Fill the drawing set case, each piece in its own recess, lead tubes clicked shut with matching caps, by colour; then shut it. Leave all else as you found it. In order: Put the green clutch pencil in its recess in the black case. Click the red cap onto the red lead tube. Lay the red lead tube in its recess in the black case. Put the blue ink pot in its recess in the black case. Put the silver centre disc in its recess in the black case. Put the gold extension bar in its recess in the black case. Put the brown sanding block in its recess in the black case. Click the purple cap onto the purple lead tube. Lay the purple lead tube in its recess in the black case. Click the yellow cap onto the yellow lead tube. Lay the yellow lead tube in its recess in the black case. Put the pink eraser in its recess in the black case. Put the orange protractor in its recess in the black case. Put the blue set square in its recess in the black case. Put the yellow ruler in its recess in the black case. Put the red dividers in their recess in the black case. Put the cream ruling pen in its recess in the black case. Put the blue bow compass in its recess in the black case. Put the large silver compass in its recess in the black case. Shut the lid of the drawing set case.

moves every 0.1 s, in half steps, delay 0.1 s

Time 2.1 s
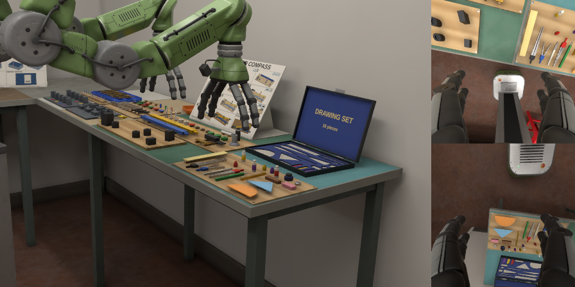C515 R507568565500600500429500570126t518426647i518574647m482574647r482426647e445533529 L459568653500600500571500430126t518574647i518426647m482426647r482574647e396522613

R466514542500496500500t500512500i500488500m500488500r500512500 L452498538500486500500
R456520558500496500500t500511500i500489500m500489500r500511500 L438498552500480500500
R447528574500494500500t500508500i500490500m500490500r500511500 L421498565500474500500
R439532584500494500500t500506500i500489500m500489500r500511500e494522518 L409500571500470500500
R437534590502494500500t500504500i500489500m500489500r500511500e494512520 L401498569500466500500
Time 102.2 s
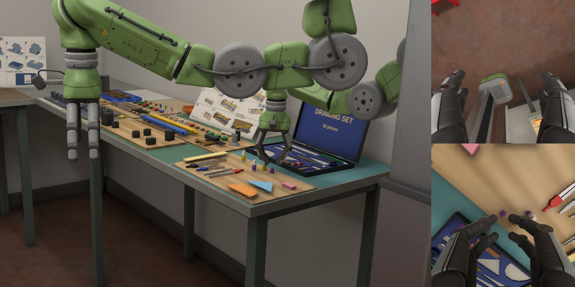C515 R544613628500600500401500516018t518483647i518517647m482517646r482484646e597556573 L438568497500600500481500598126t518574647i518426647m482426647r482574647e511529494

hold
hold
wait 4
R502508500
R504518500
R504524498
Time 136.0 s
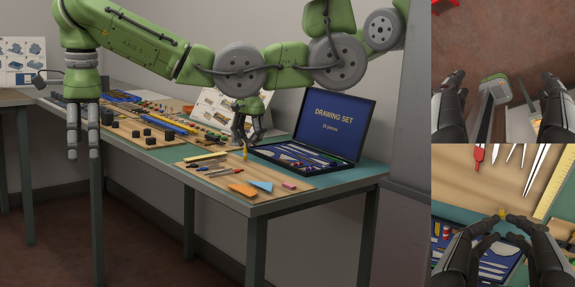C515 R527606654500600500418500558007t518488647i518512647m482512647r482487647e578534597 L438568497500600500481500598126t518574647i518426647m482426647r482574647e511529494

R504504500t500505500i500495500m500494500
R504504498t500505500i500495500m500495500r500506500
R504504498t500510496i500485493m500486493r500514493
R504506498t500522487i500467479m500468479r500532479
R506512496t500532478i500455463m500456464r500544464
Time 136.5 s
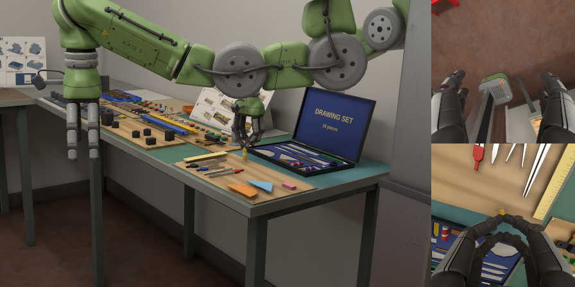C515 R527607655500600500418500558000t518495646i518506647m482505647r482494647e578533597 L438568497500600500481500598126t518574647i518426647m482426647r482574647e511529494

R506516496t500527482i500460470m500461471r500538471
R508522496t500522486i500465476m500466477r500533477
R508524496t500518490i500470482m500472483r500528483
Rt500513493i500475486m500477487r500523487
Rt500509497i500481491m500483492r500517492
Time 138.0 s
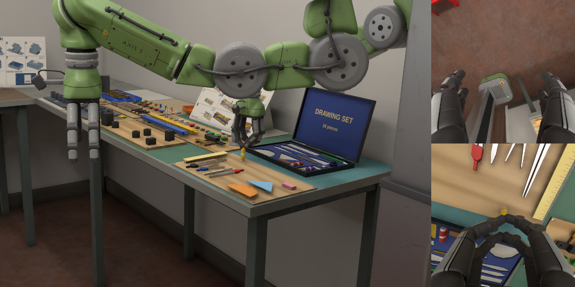C515 R526608655498600501418498558000t518498643i518509647m482505647r482494647e578533598 L438567497500600500481500598126t518574647i518426647m482426647r482574647e511529494

hold
hold
R512536492
R514538490
R514542490
R516544490
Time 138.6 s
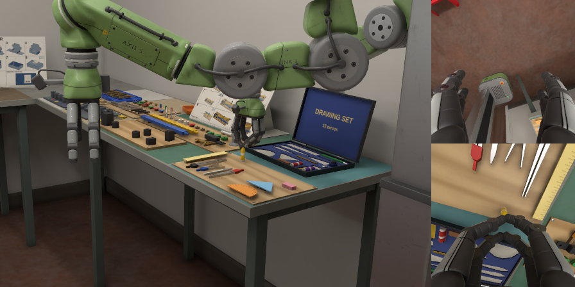C515 R526608655498600501418498558000t518499643i518509647m482505647r482494647e578533598 L438567497500600500481500598126t518574647i518426647m482426647r482574647e511529494

hold
hold
R514540490
hold
Rt500504499i500488495m500490495r500510495
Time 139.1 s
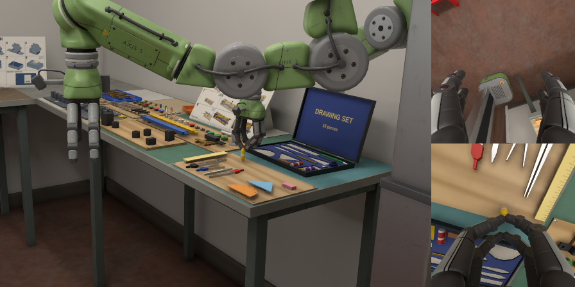C515 R528612653499600499418499558000t518497645i518507647m482505647r482494647e578534597 L438568497500600500481500598126t518574647i518426647m482426647r482574647e511529494

R502494498502500500500t500506498i500487495m500488495r500512495
R504488496t500507497i500485493m500487494r500513494
R502480498t500508496i500484492m500486493r500514493
R498474502t500509495i500482491m500484492r500516492
R496476504t500510495i500481490m500483491r500517491
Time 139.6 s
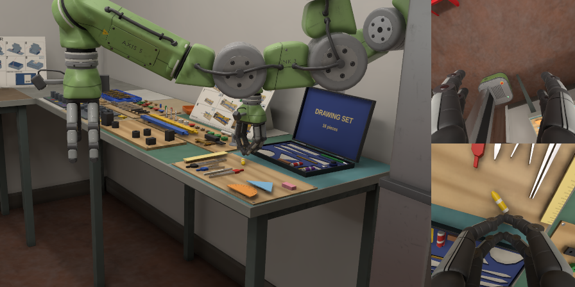C515 R528612654500600500418500558000t518496646i518507648m482505647r482494647e579535597 L438567497500600500481500598126t518574647i518426647m482426647r482574647e511529494

R496478504
R498480504t500502499i500492496m500494497r500506497
R500484500t500501499i500494497m500496498r500504498
R502488498t500500499
R504492496
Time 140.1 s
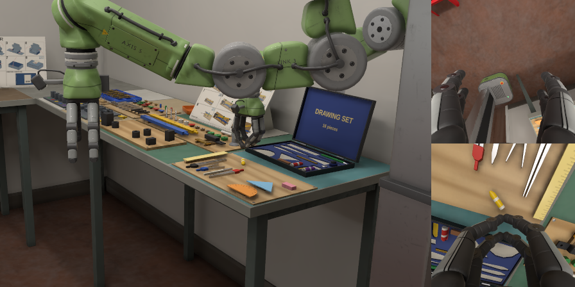C515 R526607655500600500418500558000t518495646i518507647m482506647r482494647e578534597 L437568497500600500481500598126t518574647i518426647m482426647r482574647e511529494

R504496498
hold
hold
Ri500495498r500504498
Rm500496498
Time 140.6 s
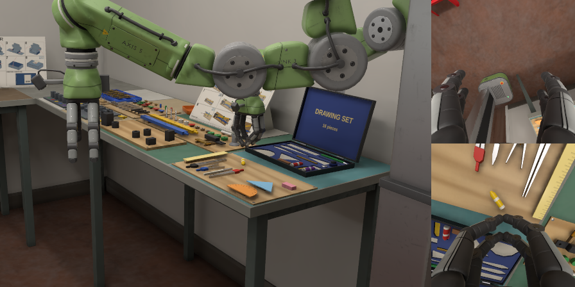C515 R526606654500600500418500558000t518494645i518507647m482506647r482494647e578534597 L438568497500600500481500598126t518574647i518426647m482426647r482574647e511529494

hold
hold
R504484498m500496498
R502470498500498500500t500501499r500504498
R496466494500480500500t500498500i500500499m500500499r500500499
R492474486500460500500t500491501i500507500m500508500r500492500
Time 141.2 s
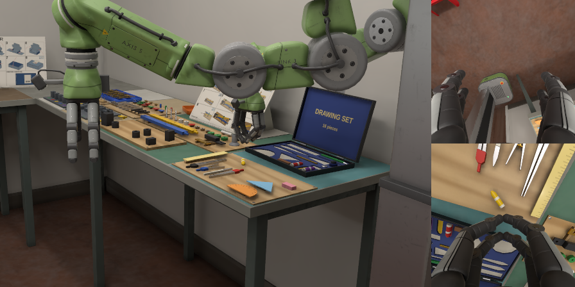C515 R526603654500600500418500557000t518494645i518507647m482506646r482493646e578534597 L438568497500600500481500598126t518574647i518426647m482426647r482574647e511529494

R490492482500444500500t500488501i500512500m500513500r500488500
R490512482500438500500
R492524486500440500500
R496530492500450500500m500502500
R500538496500470500500i500501500
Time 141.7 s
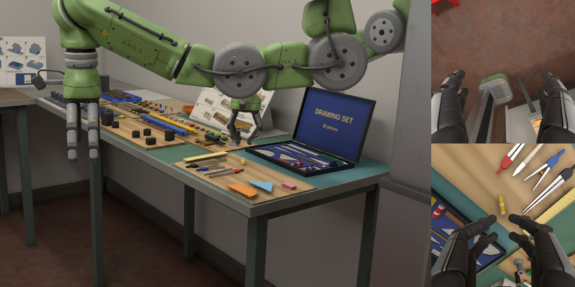C515 R523604651500600500401500511020t518482646i518518647m482518646r482482646e577534595 L438568497500600500481500598126t518574647i518426647m482426647r482574647e511529494

R502542496t500501500r500501500
R502534498
R502522498i500499499
R502510498t500501500m500499500
hold
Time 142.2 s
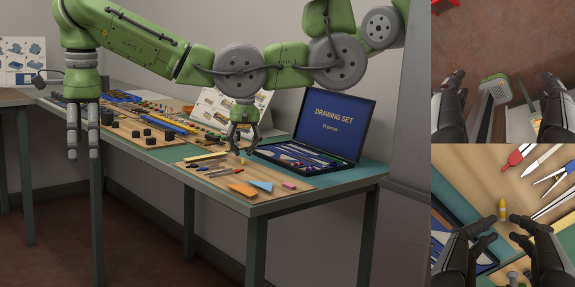C515 R523613650500600500400500502019t518482646i518518647m482518646r482482646e575533596 L438568497500600500481500598126t518574647i518426647m482426647r482574647e511529494

hold
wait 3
R504508498
R506518498
R506522498
R504520500
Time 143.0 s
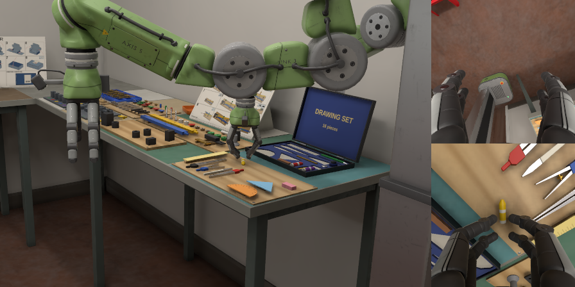C515 R523615650500600500400500503018t518483646i518517646m482517646r482482646e575532596 L438568497500600500481500598126t518574647i518426647m482426647r482574647e511529494

R504514500
R504508498
hold
hold
hold
Rt500504500i500496500m500496500r500504500
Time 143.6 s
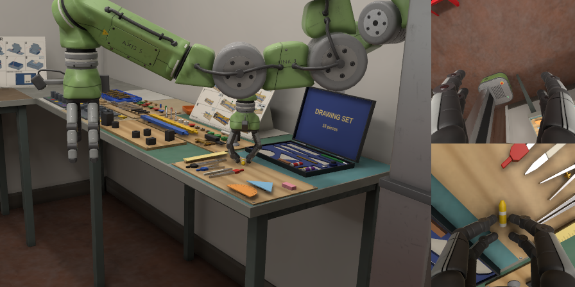C515 R523618650500600500400500503018t518483646i518517646m482517646r482482646e574530597 L438568497500600500481500598126t518574647i518426647m482426647r482574647e511529494

hold
Rt500504500m500496500r500504500
Rt500503500i500496500m500496500r500504500
Rt500503499i500496499m500496499r500504499
Rt500504498i500493497m500494497r500506497
Rt500504498
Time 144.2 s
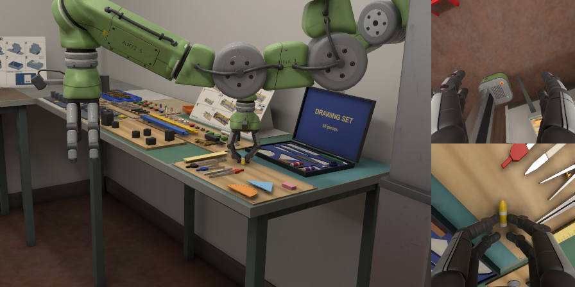C515 R523618650500600500400500503010t518487646i518513647m482512646r482488646e574530597 L438568497500600500481500598126t518574647i518426647m482426647r482574647e511529494

Rt500505498i500493497m500495498r500505498
Ri500494498r500503500
hold
hold
Ri500493498
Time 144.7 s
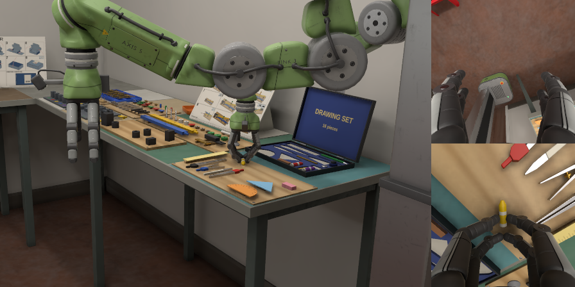C515 R523618650500600500400500503008t518488646i518512646m482507644r482493644e574531597 L438568497500600500481500598126t518574647i518426647m482426647r482574647e511529494

hold
hold
hold
R504496496
R504492496
R504486498
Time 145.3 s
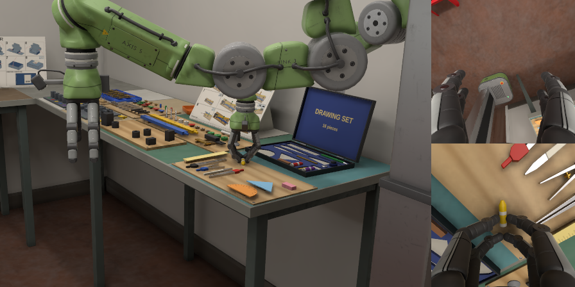C515 R523618650500600500400500503008t518488646i518512646m482507644r482493644e574531597 L438568497500600500481500598126t518574647i518426647m482426647r482574647e511529494

R504478500
R512472494500494500500
R520468488500486500500
R528474484500466500500
R536484480498446500500
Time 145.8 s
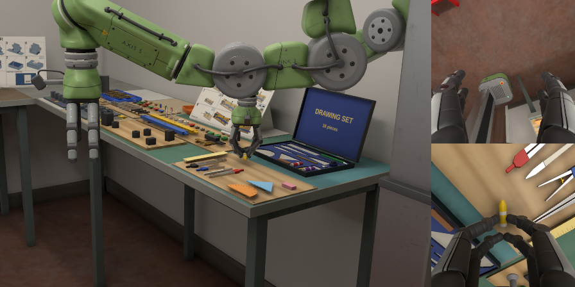C515 R525613649500600500400500498008t518488646i518512646m482507644r482493644e578536594 L437568497500600500481500598126t518574647i518426647m482426647r482574647e511529494

R540492478498434500500
R542496478500428500500
R542500478500424500500
R544500478500424498500
R544500478500424498500
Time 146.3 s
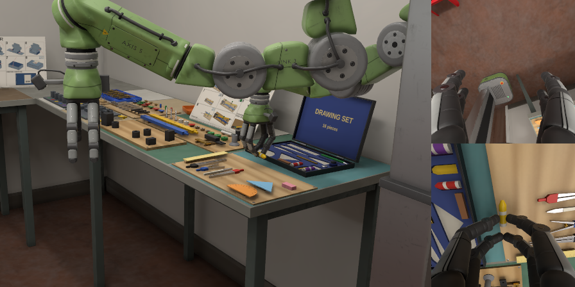C515 R534611644499600500416499445008t518488646i518512646m482507644r482493644e586546587 L438568497500600500481500598126t518574647i518426647m482426647r482574647e511529494

R542500476500424500500
R542500476500424500500
R542500476500424500500
R542502478500424498500
R542502478500424498500
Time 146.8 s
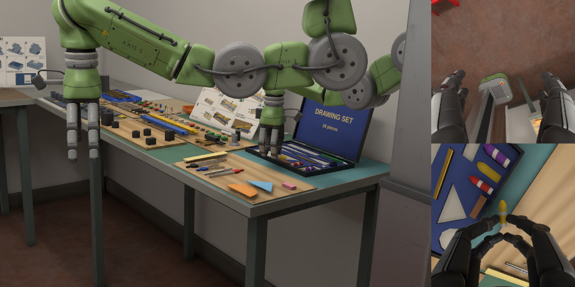C515 R544611638499600500469500405008t518488646i518512646m482507644r482493644e595551579 L438568497500600500481500598126t518574647i518426647m482426647r482574647e511529494

R540502478500426500500
R538500478500430500500
R536502482500440500500
R532502484500448500500
R528504486498458498500
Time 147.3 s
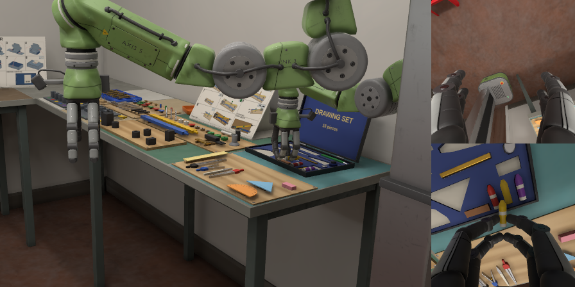C515 R554611633500600500530501405008t518488646i518512646m482507644r482493644e602554572 L438568497500600500481500598126t518574647i518426647m482426647r482574647e511529494

R522504488500466498500
R518506490500480500500
R514510492500492500500
R510506496
hold
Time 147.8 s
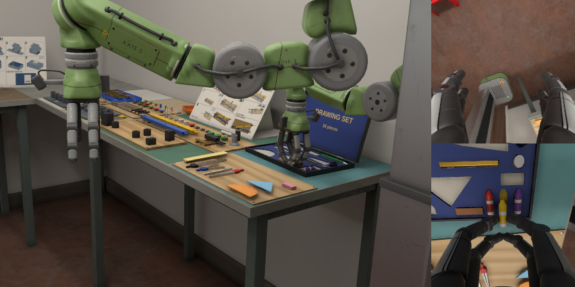C515 R559613630500600500553500415008t518488646i518512646m482507644r482493644e606555569 L438568497500600500481500598126t518574647i518426647m482426647r482574647e511529494

R502498500500500500500
hold
R502500500
R510502502
R518504508
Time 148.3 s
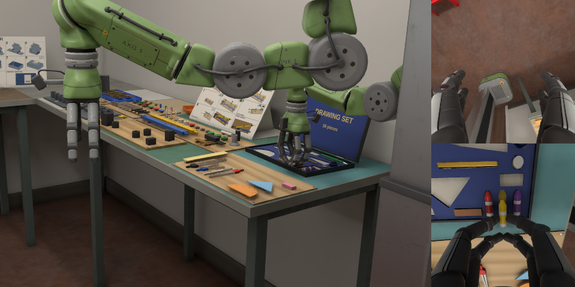C515 R559613630500600500553500415008t518488646i518512646m482507644r482493644e606555569 L438568497500600500481500598126t518574647i518426647m482426647r482574647e511529494

R518504510500502502500
R514506508
R510506504
R506504500
R502502500
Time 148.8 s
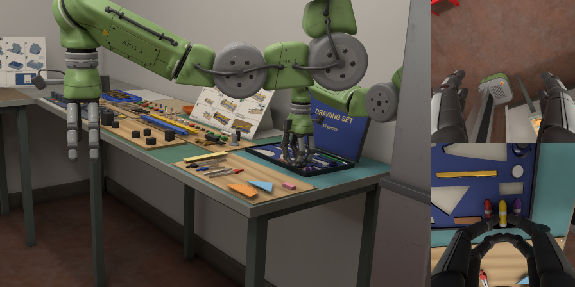C515 R562615632500600500552500415008t518488646i518512646m482507644r482493644e607556569 L438568497500600500481500598126t518574647i518426647m482426647r482574647e511529494

R502502500t500503499i500495498m500499500
Rt500501500i500498500r500501500
Rt500499500i500501500m500501500r500499500
R502500498t500499500m500501500r500498500
Rt500498500i500502500m500502500r500497500
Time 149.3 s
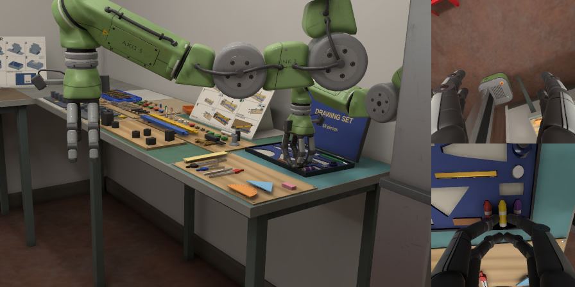C515 R562616632500600500552500415010t518487646i518513647m482507644r482493645e607556569 L438568497500600500481500598126t518574647i518426647m482426647r482574647e511529494

Rt500498500i500502500m500503500
Rm500503500r500496500
Rm500505501r500495501
Rt500499500i500501500m500505502r500495502
Ri500501500m500505502r500496502
